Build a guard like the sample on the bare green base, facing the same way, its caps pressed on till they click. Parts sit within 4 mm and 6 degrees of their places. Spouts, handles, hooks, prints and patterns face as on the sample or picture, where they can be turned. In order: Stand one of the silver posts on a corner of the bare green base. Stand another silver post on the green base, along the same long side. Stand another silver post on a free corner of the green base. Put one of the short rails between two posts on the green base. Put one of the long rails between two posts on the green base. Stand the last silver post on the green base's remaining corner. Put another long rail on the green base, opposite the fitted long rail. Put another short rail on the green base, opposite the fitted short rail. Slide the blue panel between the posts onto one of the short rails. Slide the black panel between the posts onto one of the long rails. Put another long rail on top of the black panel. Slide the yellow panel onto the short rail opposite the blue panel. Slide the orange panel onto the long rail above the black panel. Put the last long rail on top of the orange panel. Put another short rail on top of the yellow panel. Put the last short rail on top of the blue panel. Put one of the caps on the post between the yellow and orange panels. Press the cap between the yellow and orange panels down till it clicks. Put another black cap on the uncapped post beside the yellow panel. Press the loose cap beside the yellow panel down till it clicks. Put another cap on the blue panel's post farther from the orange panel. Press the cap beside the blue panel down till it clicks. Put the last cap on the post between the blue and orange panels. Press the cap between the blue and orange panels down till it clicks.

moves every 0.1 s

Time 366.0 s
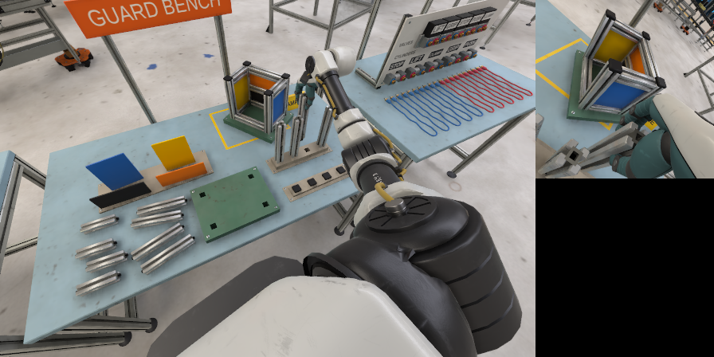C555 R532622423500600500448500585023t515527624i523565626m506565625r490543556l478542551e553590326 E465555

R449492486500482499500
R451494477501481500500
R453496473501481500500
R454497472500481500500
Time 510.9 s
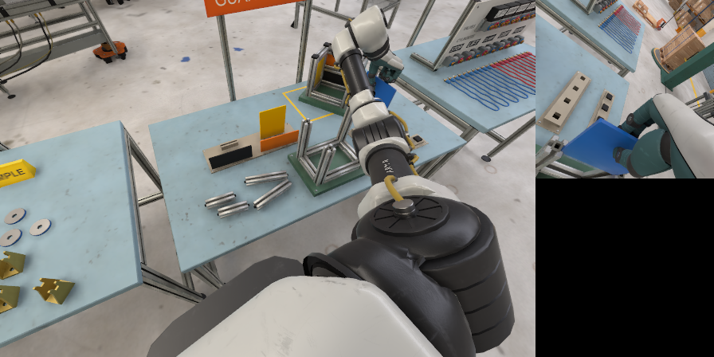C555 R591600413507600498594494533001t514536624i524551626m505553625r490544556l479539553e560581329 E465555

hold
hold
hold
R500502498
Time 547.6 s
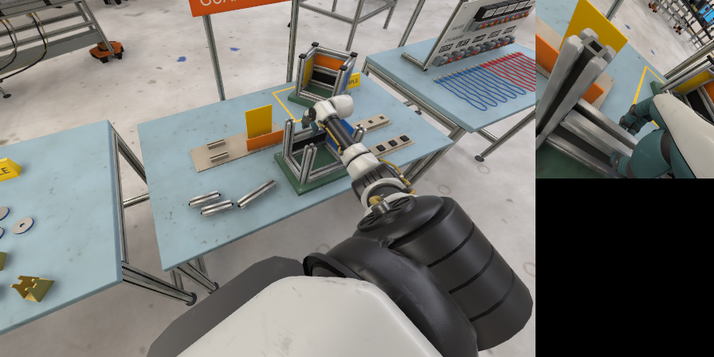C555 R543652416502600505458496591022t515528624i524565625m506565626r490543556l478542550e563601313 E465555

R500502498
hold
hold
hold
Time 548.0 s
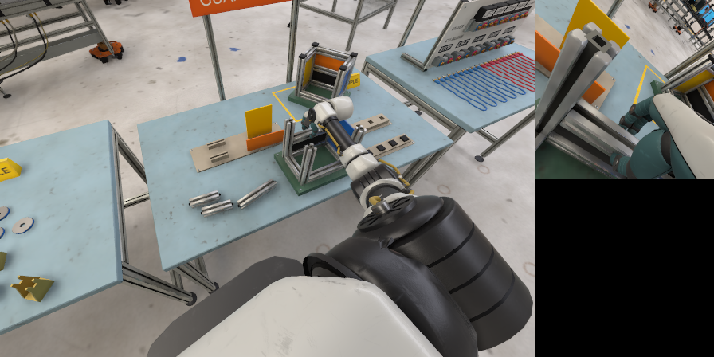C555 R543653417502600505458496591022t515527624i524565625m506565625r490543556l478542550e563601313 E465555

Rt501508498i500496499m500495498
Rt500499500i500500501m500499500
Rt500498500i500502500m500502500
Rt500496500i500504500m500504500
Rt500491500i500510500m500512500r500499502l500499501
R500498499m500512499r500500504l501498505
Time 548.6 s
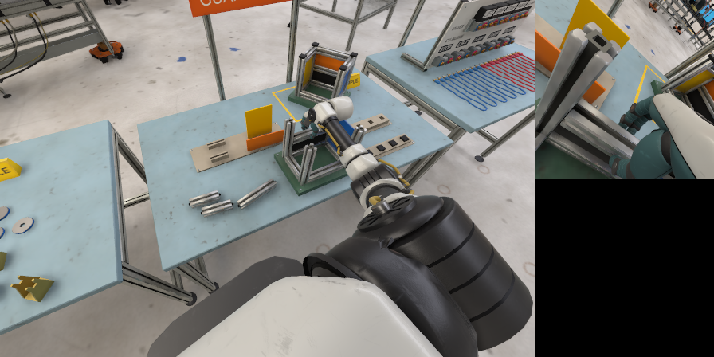C555 R543653417502600505458496591032t515522624i524570625m506570626r490543556l478542551e563601313 E465555

Rt500495500m500507500r500499504l500499504
Rm500501500r500498506l501498504
Rr500498505l500499504
Rr500499504l501499504
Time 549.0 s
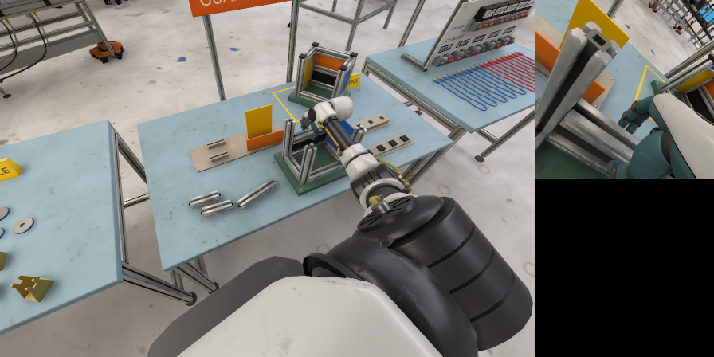C555 R544653417502600505458496591044t515517624i524576625m506577625r490541563l479539556e563601313 E465555

hold
Rr500500502
Rl500500501
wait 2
R499493498
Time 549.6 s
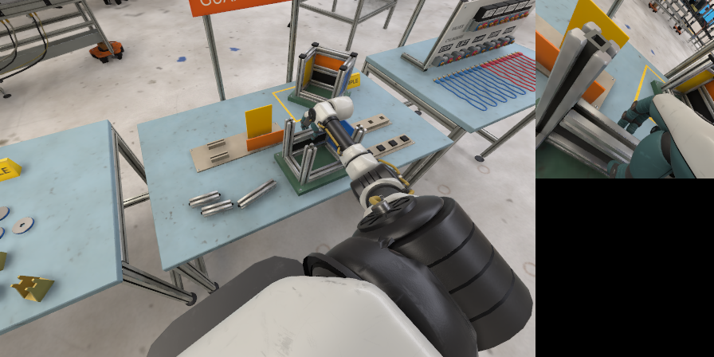C555 R544653417502600505458496591044t515517624i524576625m506576625r490540566l479539559e563601313 E465555

R499488498
R500481499
R500476500
R499477506
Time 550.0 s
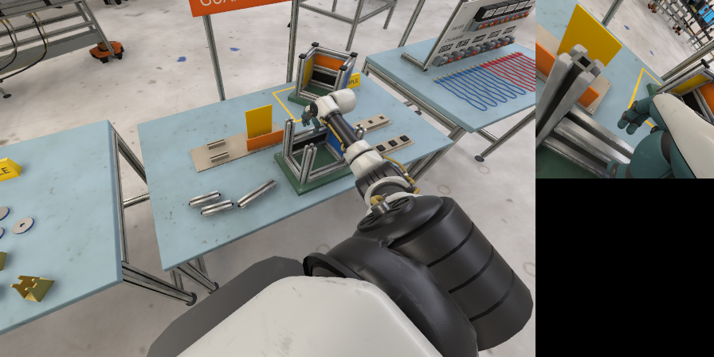C555 R544646417502600505458496590044t515517624i524576625m506576625r490540566l479539559e565599313 E465555

R498483513
R497489522
R496494526
R496497522
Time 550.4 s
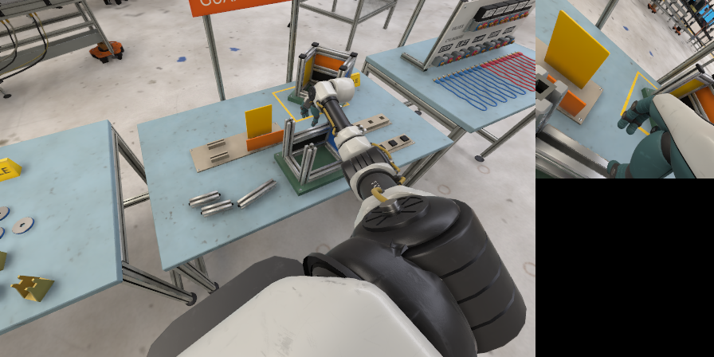C555 R543643426502600505458496591044t515517624i524576625m506576625r490540566l479539559e556595321 E465555

R497497514
R499497505
hold
hold
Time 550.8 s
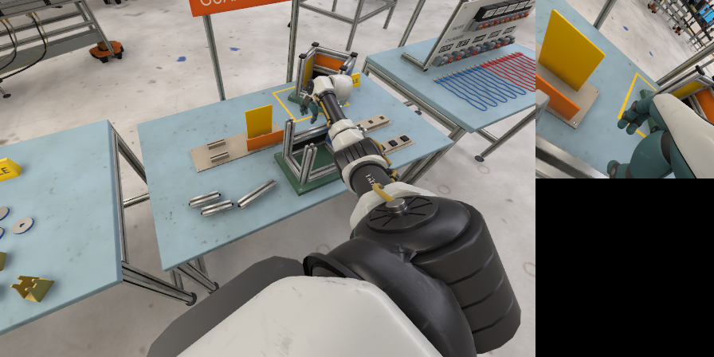C555 R542643429502600505458496590044t515517624i524576625m506576625r490540566l479539559e551592325 E465555

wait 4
R499497498
hold
hold
hold
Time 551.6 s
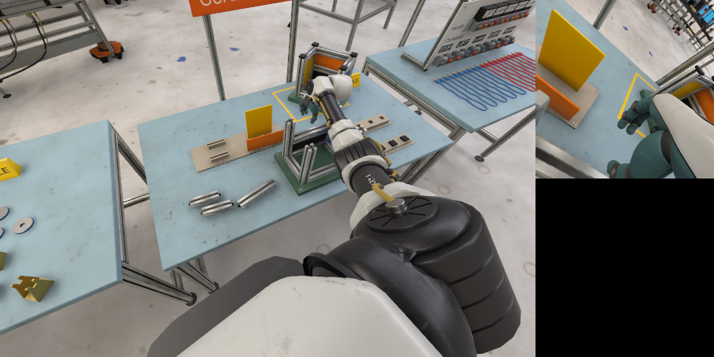C555 R542642429502600505458496591044t515517624i524576625m506576625r490540566l479539559e551592325 E465555

B500498501
B500494502
B500487505
R501499499 B500479507
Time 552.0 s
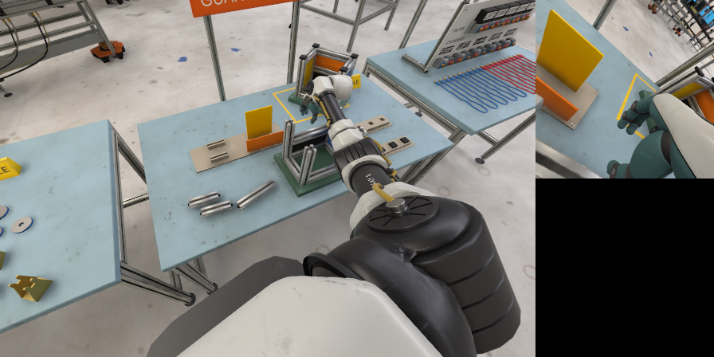C555 R543642429502600505458496590044t515517624i524576625m506576625r490540566l479539559e552592325 E465555

B499472510
B499466512
B500461515
B500457516
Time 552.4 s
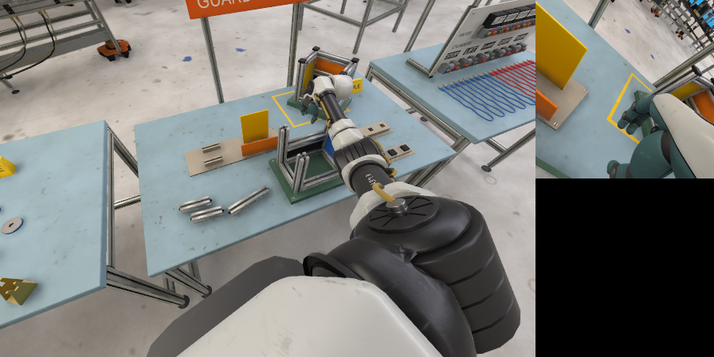C555 R543643429502600505458496591044t515517624i524576625m506576625r490540566l479539559e550592324 E465555

B500454517
B500452518
B500451518
B500450519
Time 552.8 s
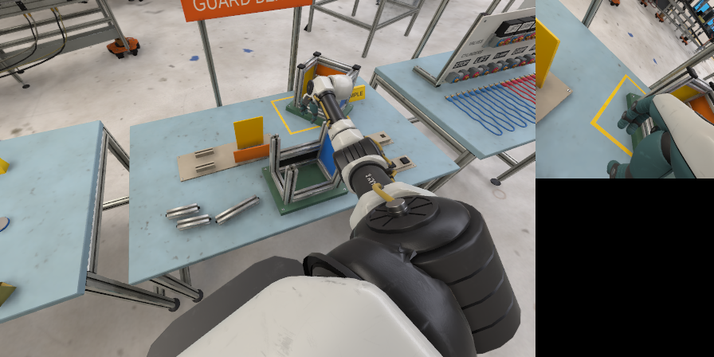C555 R542642429502600505458496591044t515517624i524576625m506576625r490540566l479539559e550592323 E465555

B500451518
B499454517
B499458516
B500461515
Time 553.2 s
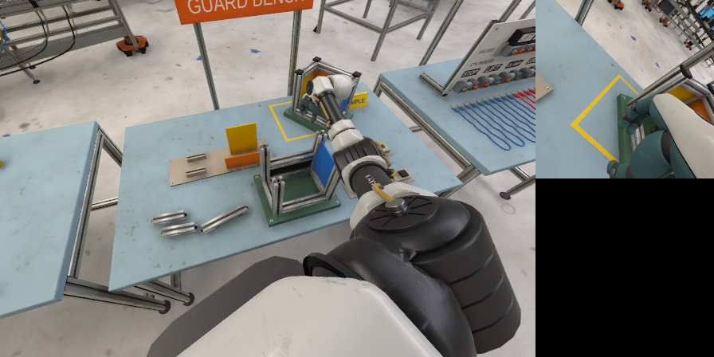C555 R542643429502600505458496591044t515517624i524576625m506576625r490540566l479539559e549592323 E465555

B500466512
B500472510
B500480508
B500487505
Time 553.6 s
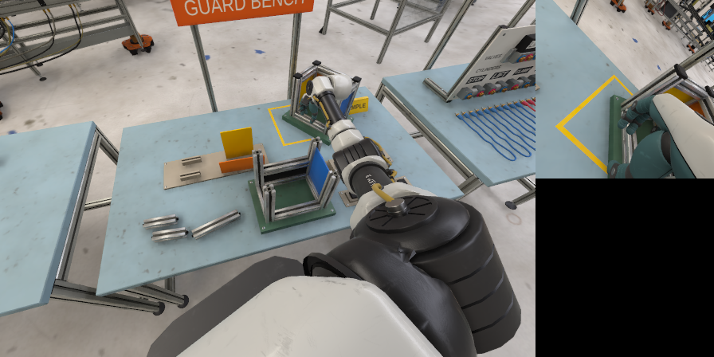C555 R541643429502600505458496591044t515517624i524576625m506576625r490540566l479539559e550592323 E465555

B500494502
hold
hold
hold
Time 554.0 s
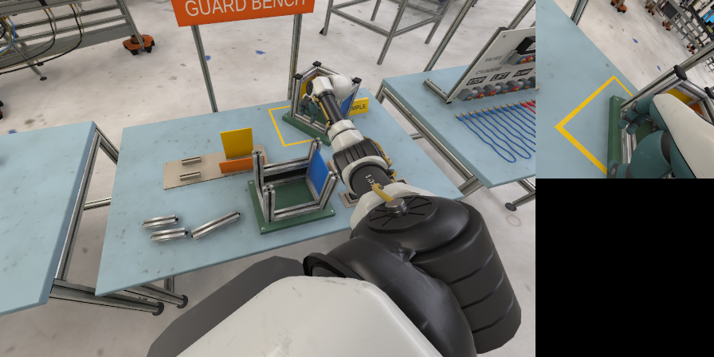C555 R542642429502600505458496590044t515517624i524576625m506576625r490540566l479539559e551592325 E465555

hold
hold
hold
hold
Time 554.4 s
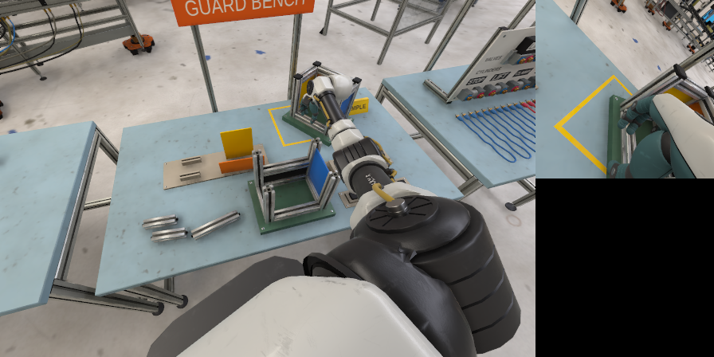C555 R542643429502600505458496591044t515517624i524576625m506576625r490540566l479539559e551592325 E465555

hold
R494497496t500503500i500496500m500496500
R488497495500501500500t500510500i500495500m500490500
R477496492i500495500m500495500
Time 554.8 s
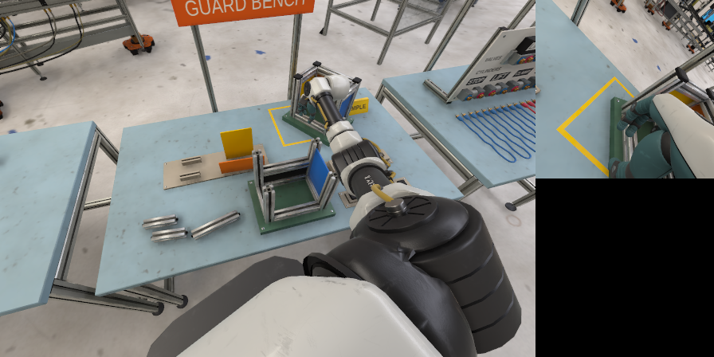C555 R539642428502600505458496591033t515523624i524572625m506570626r490540566l479539559e551593324 E465555

R468496490499502500500t500504500i500495500m500495500
R456495487499503501500t500503500i500495500m500497500
R448494485499503501500t500501500i500499500
R445494485499503500500t501508498i499497499m500495498r500500498l500501498
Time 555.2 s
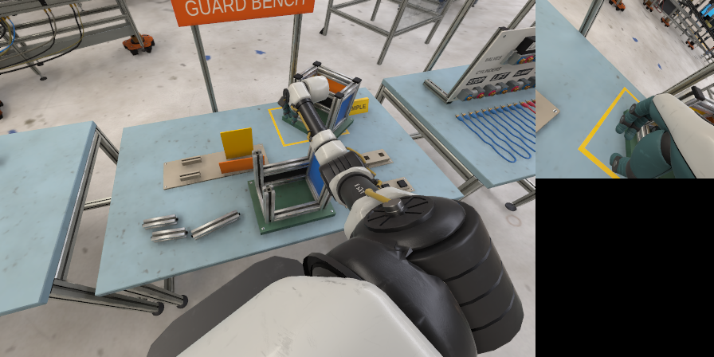C555 R521641424502600504462497592025t515527624i524568625m506566625r490540566l479539559e544599321 E465555

R445494485499503500500t500502500i500498500m500498500r500500499l500501500
R443494485499503501500t501506499i500495499m500496499r500500498l500500499
R444494484499503501500t500499500i501500500m500501500r500500501l500500501
R445494485499503501500t500497501i500501500m500502500
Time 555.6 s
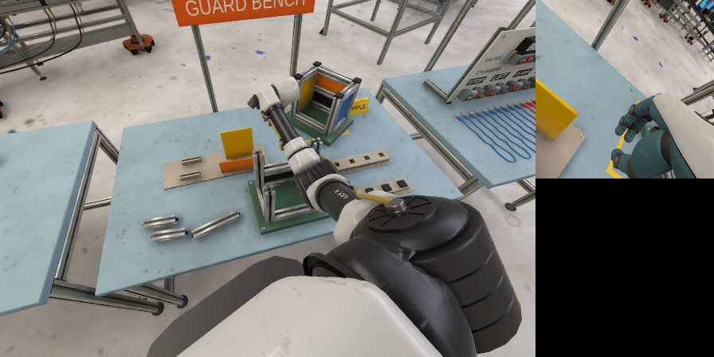C555 R499639418501600502466498594018t515531623i524565625m506564624r490540565l478539559e530603318 E465555

R444494484499503500500
R444494485499503500500
R445494485499503500500
R452495486499503501500
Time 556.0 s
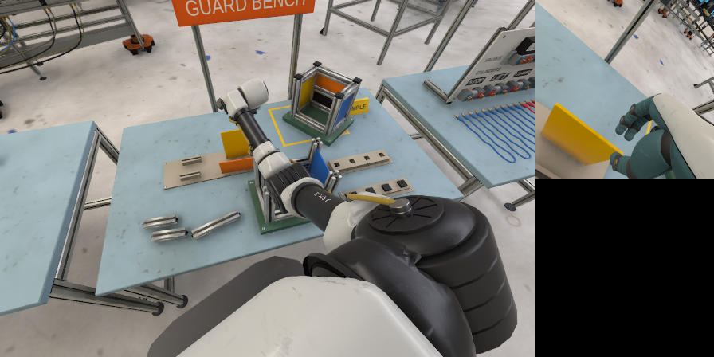C555 R476638413501600501470500595023t515528624i524566625m506566625r490540566l478539559e513603316 E465555

R461496488
R473496492500502500500
R483497494
R492497497
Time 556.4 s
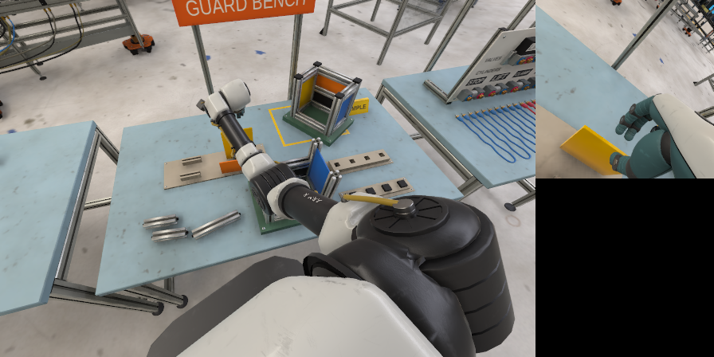C555 R466637410501600500472500596023t515528624i524566625m506566625r490540566l478539559e504600314 E465555

hold
R500498499
hold
hold
R500502499500502501500
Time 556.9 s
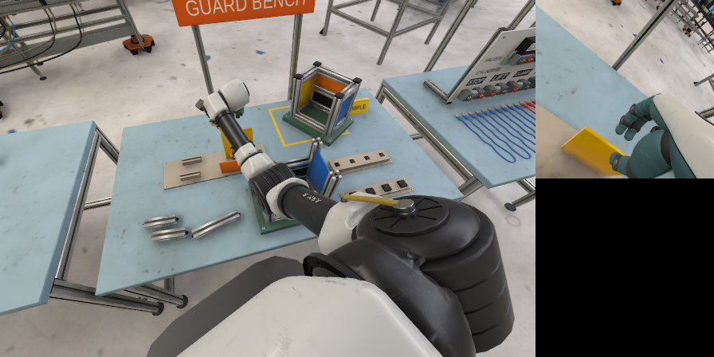C555 R466637410501600500472500596023t515528624i524566625m506566625r490540566l478539559e503600314 E465555

R500506500500503501500
R500516501500504500500
R500523500
R500527499500502500500
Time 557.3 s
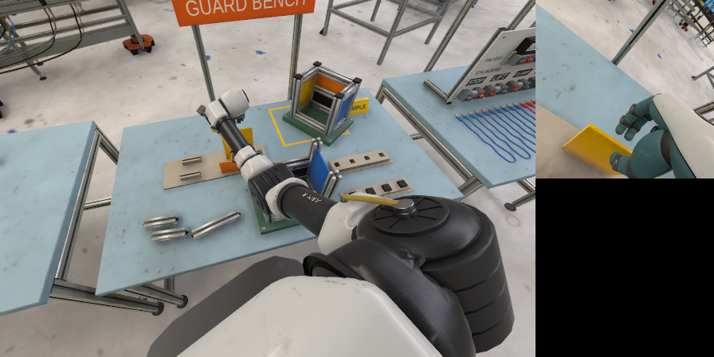C555 R466645411500600500476500597023t515528624i524566625m506566625r490540566l478539559e503600313 E465555

R500526499
R500520499
R499513498
R499505498
